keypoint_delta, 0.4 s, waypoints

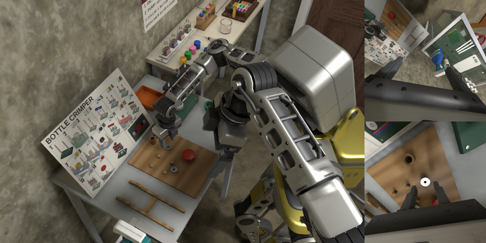R -62 1111 799, 0 100 0, 71 0 70, 42. L 59 603 415, -29 96 0, 3 1 -100, 110. Base. Camera 1953, 0 78 63, 100 0 0

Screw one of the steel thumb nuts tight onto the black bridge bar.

R500537500500499500501500500 L500500500 B500500500
